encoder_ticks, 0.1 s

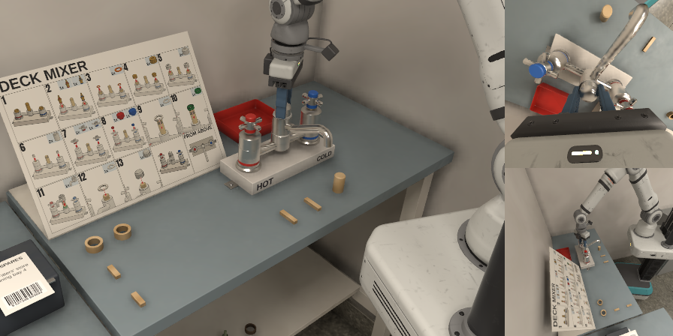R joints -23 33 103 0 44 146, 550 206 144, 0 0 -100, -84 55 0, 33. Torso joints 521. Camera -453 610 725, 78 -27 -57, -29 -95 4
1788,2420,3225,2047,2548,3712,33,521

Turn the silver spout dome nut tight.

1788,2421,3224,2047,2549,3768,25,521
